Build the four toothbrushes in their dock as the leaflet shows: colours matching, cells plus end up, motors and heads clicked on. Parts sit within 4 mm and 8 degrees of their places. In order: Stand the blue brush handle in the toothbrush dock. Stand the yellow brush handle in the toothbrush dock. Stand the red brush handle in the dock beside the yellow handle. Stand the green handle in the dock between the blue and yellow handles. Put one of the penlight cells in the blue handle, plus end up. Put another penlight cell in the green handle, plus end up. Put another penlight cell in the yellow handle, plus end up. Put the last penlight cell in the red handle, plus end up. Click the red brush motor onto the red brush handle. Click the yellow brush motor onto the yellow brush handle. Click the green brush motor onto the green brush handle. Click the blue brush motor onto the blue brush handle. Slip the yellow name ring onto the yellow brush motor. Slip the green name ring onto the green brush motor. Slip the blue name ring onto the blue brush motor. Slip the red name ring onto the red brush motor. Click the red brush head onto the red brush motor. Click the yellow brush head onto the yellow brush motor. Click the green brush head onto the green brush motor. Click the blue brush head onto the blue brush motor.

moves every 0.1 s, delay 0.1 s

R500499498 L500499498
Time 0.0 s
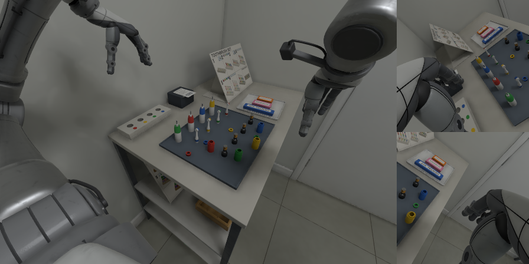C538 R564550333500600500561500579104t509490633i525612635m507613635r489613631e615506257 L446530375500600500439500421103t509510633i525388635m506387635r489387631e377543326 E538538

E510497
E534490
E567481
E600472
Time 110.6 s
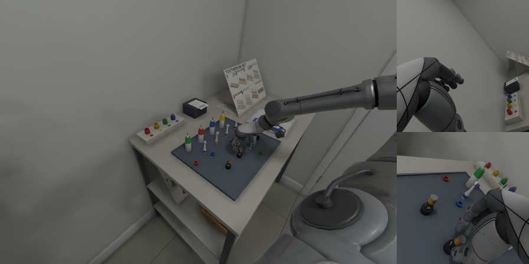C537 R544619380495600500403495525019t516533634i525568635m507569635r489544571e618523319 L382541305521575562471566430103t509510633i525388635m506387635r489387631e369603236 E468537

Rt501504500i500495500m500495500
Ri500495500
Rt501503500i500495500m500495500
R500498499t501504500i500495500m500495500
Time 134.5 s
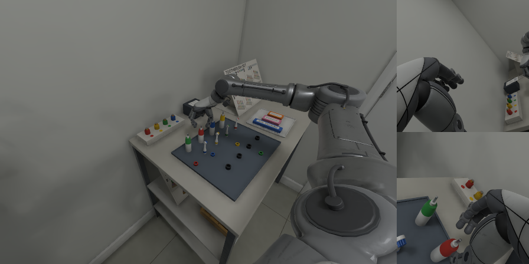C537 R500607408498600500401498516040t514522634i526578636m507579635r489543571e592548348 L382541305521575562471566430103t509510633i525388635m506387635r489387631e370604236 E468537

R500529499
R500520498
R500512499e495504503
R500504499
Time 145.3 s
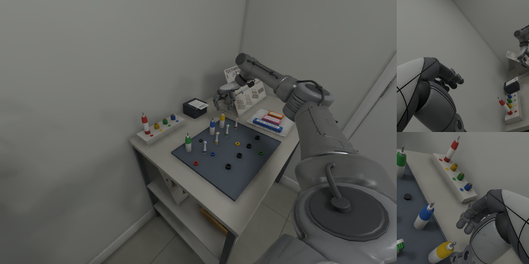C537 R531599441498600499401498517040t514523634i526579635m507579635r489544571e578550355 L382541305521575562471566430103t509510633i525388635m506387635r489387631e370603236 E468537

R500505498
R499512498
R499524498
R499532498e494513501
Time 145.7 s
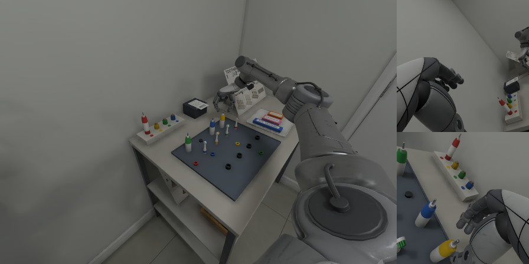C537 R531605441498600500401498517040t514523634i526579635m507579635r489544571e577553355 L382541305521575562471566430103t509510633i525388635m506387635r489387631e370603236 E468537

R500533498
R500526498
R500518498
R500511498
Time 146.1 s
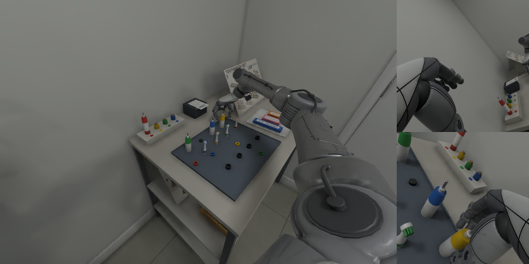C537 R531617440498600499401498516040t514523634i526579635m507579635r489544571e576558355 L382541305521575562471566430103t509510633i525388635m506387635r489387631e370603236 E468537

R500504498
hold
hold
hold
hold
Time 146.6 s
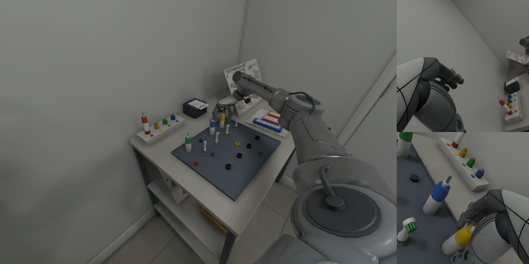C537 R531619441498600500401498517040t514523634i526579635m507579635r489544571e576559355 L382541305521575562471566430103t509510633i525388635m506387635r489387631e370603236 E468537

hold
R500498498
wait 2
Rt500502500i500498500m500498500
R499499498t501506500i500495500m500495500
Ri500495500m500495500
Rt501505500i500495500m500495500
Rt501504500i500495500m500495500
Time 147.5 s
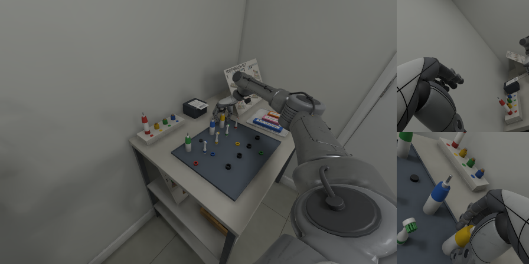C537 R531619441498600500401498517030t515528634i526574635m507574635r489544571e576559355 L382541305521575562471566430103t509510633i525388635m506387635r489387631e370603236 E468537

Rt501504500i500495500m500495500
Rt501504500i500495500m500495500
Rt500499500i500495500m500498500
Rt500506499i499497499m500497499
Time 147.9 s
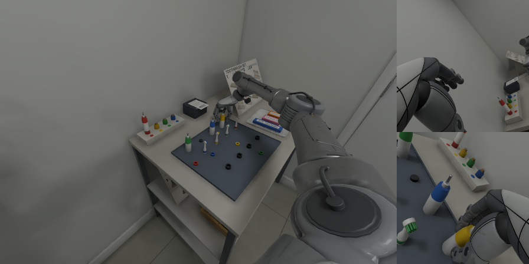C537 R531619441498600500401498517023t515530635i526569636m507570636r489544571e576559355 L382541305521575562471566430103t509510633i525388635m506387635r489387631e370603236 E468537

Rt502518494i499493497m500492496r500500498
R500496498t503530489i498488495m499487494r500500497
R500492498t503532488i498486495m499486494r500500497
R500487498t503530489i497485495m499485494r500500497
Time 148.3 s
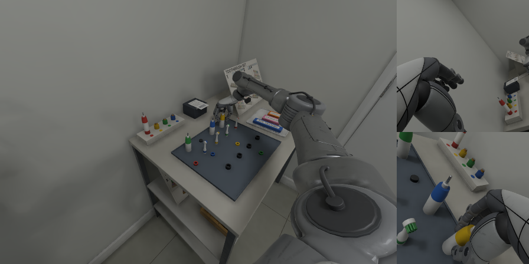C537 R531618440498600499401498517020t516533634i526568635m506569635r489544569e576559355 L382541305521575562471566430103t509510633i525388635m506387635r489387631e370603236 E468537

R498484498t503529489r500500497
R490482497t503529489r500500497
R480480496500501500500t503529488r500501497
R467481494t503529488r500501497
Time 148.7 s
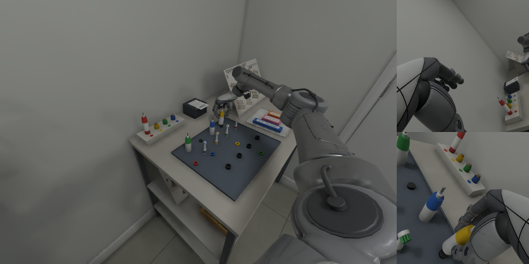C537 R527611440498600499402498517020t516533634i525569635m506568635r489544565e577556355 L382541305521575562471566430103t509510633i525388635m506387635r489387631e369603236 E468537

R455482492500501500500t502529489r500501497e487494505
R448483491500502500500t502529489r500501497e482493508
R446484491t502529489e479496507
R446486491t502529489r500501499e475499507
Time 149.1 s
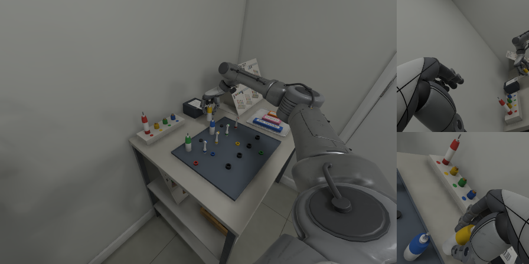C537 R506604437499600499402499519019t516533634i525569635m506568635r489546561e571553357 L382541305521575562471566430103t509510633i525388635m506387635r489387631e369603236 E468537

R447488491500501501500t502529489e472499508
R446489491t502529489e470497507
R445489491501501500500t502529489
R446489491501502500500t502529489
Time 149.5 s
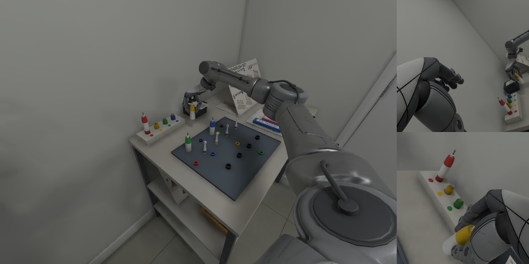C537 R486600435498600499402498520019t516533634i525569635m506568635r489546561e563551360 L382540305521575562471566430103t509510633i525388635m506387635r489387631e369602236 E468537

R446490491t501529489
R446492491t501529489
R446493491501501500500t501529489
R447495491501502500500t501529489
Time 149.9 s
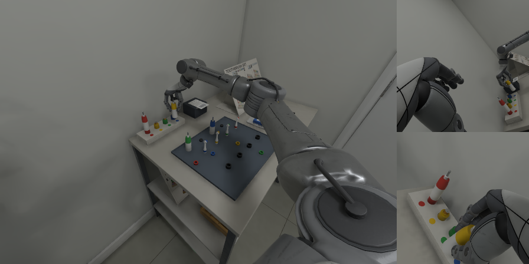C537 R463596431498600499403499522019t516533634i525569635m506568635r489546561e548550362 L382540305521575562471566430103t509510633i525388635m506387635r489387631e369602236 E468537

R449498491t501529489e454496498
R457503492500502501500t501529489e458498497
R469508494t501529489e467505496
R485512496501501500500t501529489
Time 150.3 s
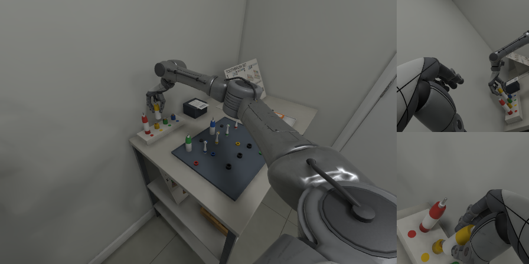C537 R443597428498600499403499525019t516533634i525569635m506568635r489546561e531550362 L382541305521575562471566430103t509510633i525388635m506387635r489387631e370603236 E468537

R496511498t500529489
R501506499t500529489
R502502499t500529489
Rt500529489
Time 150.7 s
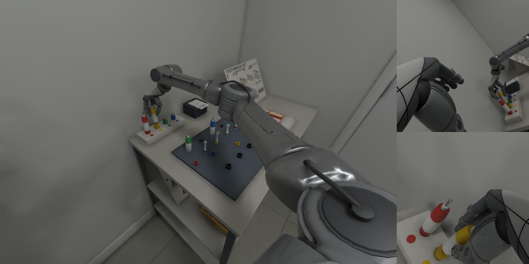C537 R440601428498600500403499525019t516533634i525569635m506568635r489546561e527552361 L382540305521575562471566430103t509510633i525388635m506387635r489387631e370603236 E468537

Rt500529489
Rt500529489
Rt500529489
Rt500529489
R502499499t499529489
Rt499529489
Rt499529489
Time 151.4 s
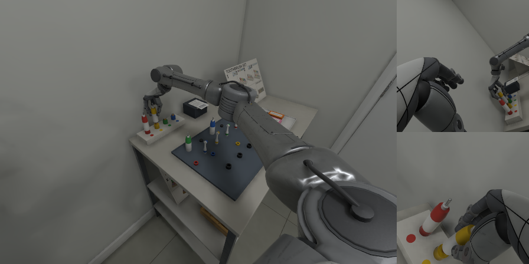C537 R440601428498600500403498525019t516533634i525569635m506568635r489546561e527552361 L382540305521575562471566430103t509510633i525388635m506387635r489387631e370603236 E468537

Rt499529489
Rt499529489
R502500498t499529489
R502501497501500501500t499529489
R502502497t499529489
R502503498t498529489
R501504499t498528489
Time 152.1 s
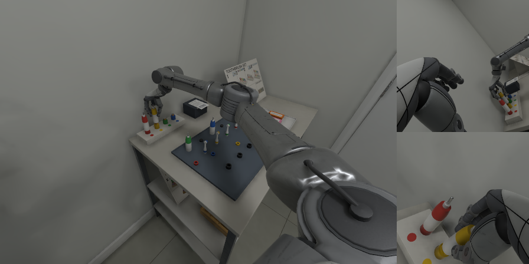C537 R441602428498600500403498525019t516533634i525569635m506568635r489546561e529553361 L382540305521575562471566430103t509510633i525388635m506387635r489387631e370603236 E468537

R500505498t498528489
R501505498t498529489
R501504498t498529489
R501504499t498529489
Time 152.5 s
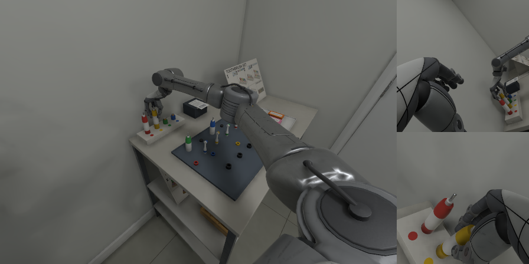C537 R441605428498600500403498525020t516533634i525569635m506568635r489546561e529554361 L382540305521575562471566430103t509510633i525388635m506387635r489387631e370603236 E468537

R501505499t498528489
R501506498t498528489
R501508498t497529489i499485495
R501510499t497529489
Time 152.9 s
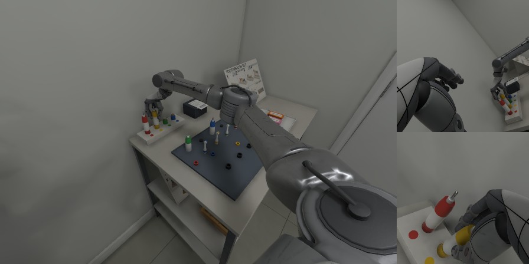C537 R440606428497600501403497525019t516533634i525568635m506568635r489546561e528556362 L382540305521575563471566430103t509510633i525388635m506387635r489387631e370603237 E468537

R501512500t497529489
R501514499t497530489i497487496m500487495
R500512499t503530488i497486495
R502513499t503530488
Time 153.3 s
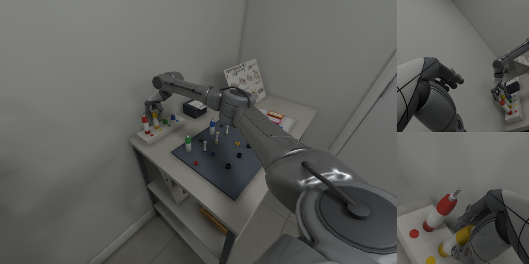C537 R440608429497600501403497525019t516533634i526568635m506568635r489546561e528557362 L382541305521575562471566430103t509510633i525388635m506387635r489387631e370603237 E468537

R502515499t503530488
R502517499t503529489
R502518499t503529489
R501501501500500500500t503529489
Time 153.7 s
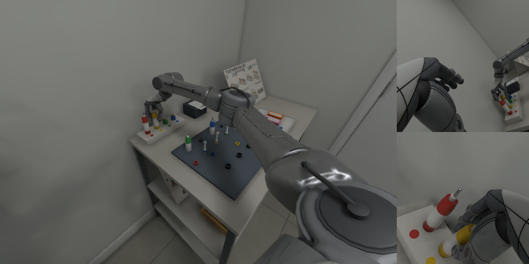C537 R440608429497600501403496525019t516533633i526568635m506568634r489546561e527557362 L382540305521575563471566430103t509510633i525388635m506387635r489387631e369603237 E468537

R502500500t503529489
Rt503529489
Rt503529489m500486494
Rt503529489
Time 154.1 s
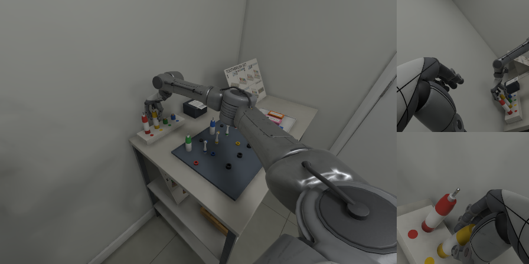C537 R440607428497600501403496525019t516533633i526568635m506568635r489546561e529557361 L382541305521575562471566430103t509510633i525388635m506387635r489387631e370603236 E468537

Rt503529489
R502502499499500499500t502521493i498490497m500490496
R502501498t500506498i499497499m500497499
R502500498t500499500i500501500m500501500
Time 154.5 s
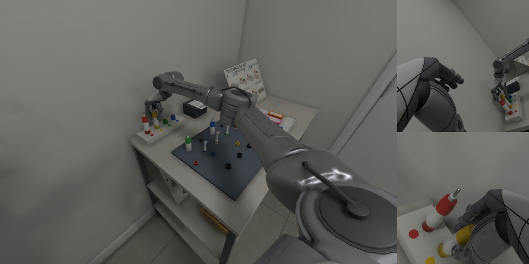C537 R440608428497600501403497525019t516533634i526568635m506568635r489546561e528556361 L382540305521575562471566430103t509510633i525388635m506387635r489387631e370603236 E468537

hold
R502498499i500501500m500501500
R502493499t500499500i500501500m500501500
R501485499t500497500i500503500m500503500
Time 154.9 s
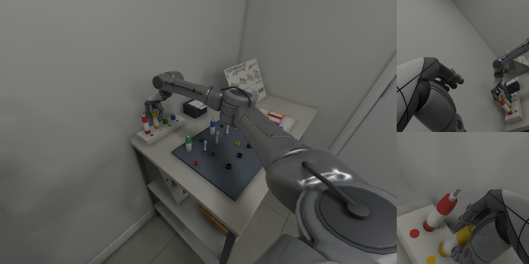C537 R441607428498600500403498525024t515530634i527570635m506570635r489546561e529556361 L382540305521575562471566430103t509510633i525388635m506387635r489387631e370603236 E468537

R501472498t499493500i500508500m500507500r500499503
R501463498t499493500i499508500m501508500r500498506
R502462498m501505500r500497507
R505466495r500499506
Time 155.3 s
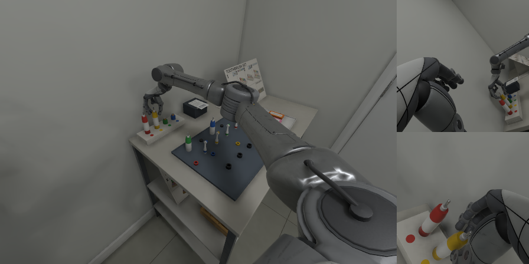C537 R441598428498600501403497525036t514525634i526576635m506577635r489545563e529552361 L382540305521575562471566430103t509510633i525388635m506387635r489387631e370603236 E468537

R516474487r500500505e522488503
R526482478r500500503e540490503
R536491471
R541497467499500500500r500500501
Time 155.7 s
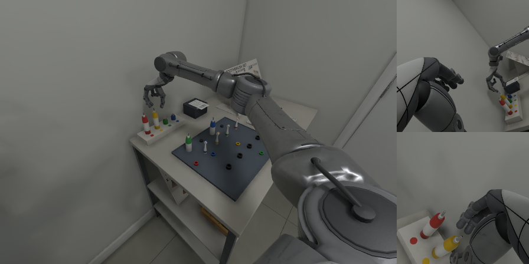C537 R448586422498600501403497525040t514523634i526579635m507578635r489544571e547546362 L382541305521575562471566430103t509510633i525388635m506387635r489387631e370603236 E468537

R542501466
R541503465
R541506465
R541508466498500499500e546494485
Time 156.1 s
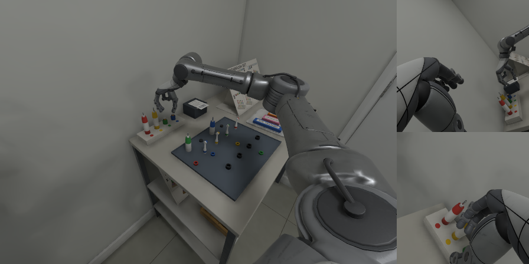C537 R465587408498600502403497526040t514523634i526579635m507578635r489544571e571545358 L382541305521575562471566430103t509510633i525388635m506387635r489387631e370603236 E468537

R540511467
R537514469
R530518474
R521520482
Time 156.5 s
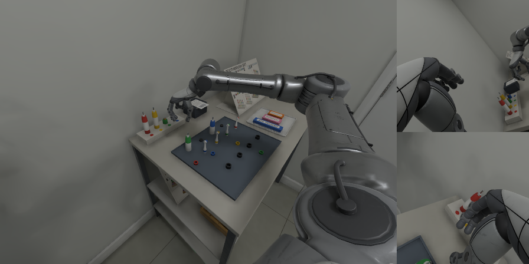C537 R481591395498600501403498526040t514523634i526579635m507578635r489544571e588542350 L382540305521575562471566430103t509510633i525388635m506387635r489387631e369602236 E468537

R511518490
R503513496
hold
hold
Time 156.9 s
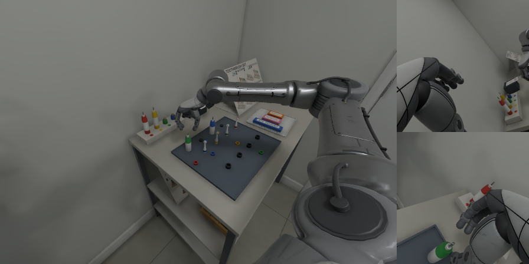C537 R485598391498600500403498526040t514523634i526579635m507578635r489544571e591544349 L382540305521575562471566430103t509510633i525388635m506387635r489387631e369602236 E468537

hold
hold
hold
hold
